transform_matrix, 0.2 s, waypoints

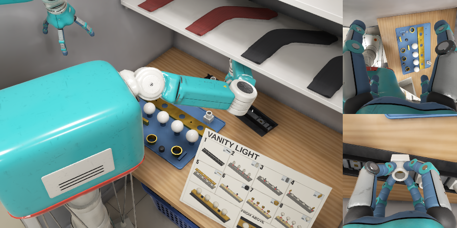R 97 -732 90, -9 2 -100, 88 -46 -9, 21, tips 0 -17 123, 17 0 123, 0 17 123, -17 0 123. L 272 -140 511, 32 -19 -93, 78 -50 37, 126, tips 0 73 123, 73 0 123, 0 -73 123, -73 0 123. Base. Camera -698 70 1157, 58 -36 -73, -51 -86 2
right matrix: 0.462 0.882 -0.091 0.097 0.886 -0.462 0.023 -0.732 -0.021 -0.092 -0.996 0.090; gripper: 0.021; thumb: 0.000 -0.017 0.123; index: 0.017 0.000 0.123; middle: 0.000 0.017 0.123; ring: -0.017 0.000 0.123
left matrix: 0.536 0.781 0.321 0.272 0.844 -0.503 -0.187 -0.140 0.016 0.371 -0.929 0.511; gripper: 0.126; thumb: 0.000 0.073 0.123; index: 0.073 0.000 0.123; middle: 0.000 -0.073 0.123; ring: -0.073 0.000 0.123
base: 0.000 0.000 0.000

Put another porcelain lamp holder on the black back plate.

right matrix: 0.579 0.807 -0.119 0.075 0.815 -0.576 0.066 -0.785 -0.015 -0.135 -0.991 0.082; gripper: 0.006; thumb: 0.000 -0.005 0.117; index: 0.000 0.000 0.114; middle: 0.000 0.000 0.114; ring: 0.001 0.000 0.114
left matrix: 0.539 0.781 0.316 0.272 0.842 -0.506 -0.186 -0.140 0.015 0.366 -0.930 0.510
